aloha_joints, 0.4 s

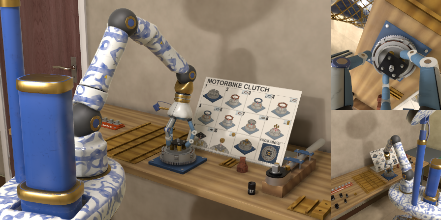R joints 21 26 -16 109 5 59 -17, 373 -227 85, -22 10 -97, 90 -36 -24, 70, tips 0 -43 146, 37 21 146, -38 22 146. Torso joints 537. Base. Camera -1229 -635 693, 92 26 -28, 27 -96 0
[0.363, 0.461, -0.279, 1.897, 0.082, 1.033, -0.291, 0.49, 0.000, -0.043, 0.146, 0.037, 0.021, 0.146, -0.038, 0.022, 0.146, 0.537, 0.000, 0.000, 0.000]

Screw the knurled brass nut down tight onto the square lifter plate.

[0.338, 0.370, -0.261, 1.894, 0.054, 1.100, -0.324, 0.34, 0.000, -0.030, 0.146, 0.027, 0.015, 0.146, -0.027, 0.016, 0.146, 0.537, 0.000, 0.000, 0.000]
